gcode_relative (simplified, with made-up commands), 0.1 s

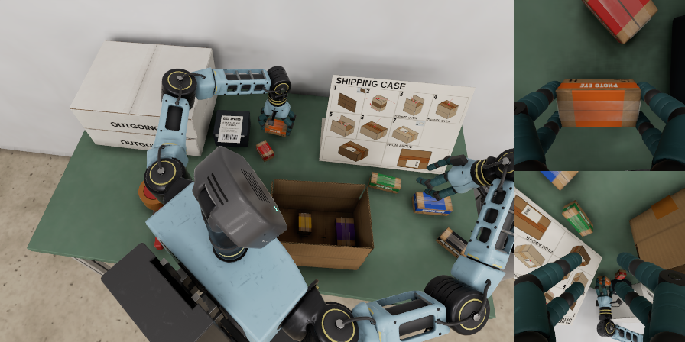R 566 -200 245, -1 53 -85, -100 -1 0, 35, tips 19 -26 131, 19 26 131, -19 25 131, -19 -25 131. L 535 310 51, 0 0 -100, -46 89 0, 73, tips 19 44 131, 19 -46 131, -19 -45 131, -19 44 131. Base. Camera -57 -200 1062, 35 37 -86, 70 -72 -2

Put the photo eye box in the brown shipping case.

T1 G91 G1 X0.0 Y0.0 Z0.0 A0.0 B0.0 C0.0 S34.9
T2 G91 G1 X0.1 Y-0.4 Z26.4 A0.0 B-0.1 C-2.6 S58.2
